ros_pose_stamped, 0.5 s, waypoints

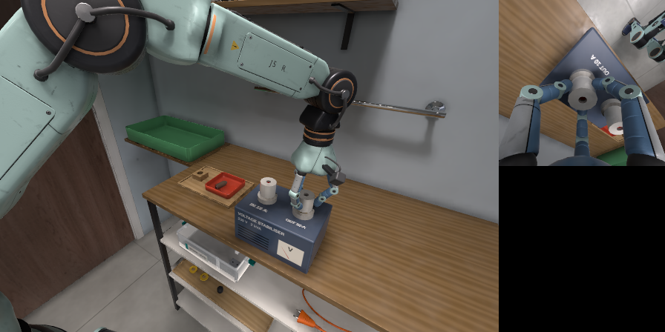R 369 -443 158, 0 1 -100, 1 100 1, 36, tips 0 -25 146, 24 12 146, -22 14 146. Base. Camera -73 -426 486, 83 23 -50, 28 -96 2
pose: {position: {x: 0.3688, y: -0.4430, z: 0.1584}, orientation: {x: 0.006, y: 1.000, z: 0.004, w: 0.000}}
gripper: {position: 0.0357}
thumb: {thumb_x: 0.0000, thumb_y: -0.0248, thumb_z: 0.1459}
index: {index_x: 0.0236, index_y: 0.0123, index_z: 0.1464}
middle: {middle_x: -0.0224, middle_y: 0.0136, middle_z: 0.1464}
base: {forward: 0.0000, left: 0.0000, turn_left: 0.000}

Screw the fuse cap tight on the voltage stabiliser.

pose: {position: {x: 0.3687, y: -0.4429, z: 0.1582}, orientation: {x: 0.429, y: 0.903, z: 0.005, w: -0.004}}
gripper: {position: 0.0211}
thumb: {thumb_x: 0.0000, thumb_y: -0.0100, thumb_z: 0.1396}
index: {index_x: 0.0037, index_y: 0.0016, index_z: 0.1370}
middle: {middle_x: -0.0031, middle_y: 0.0020, middle_z: 0.1364}
base: {forward: -0.0005, left: 0.0004, turn_left: 0.000}
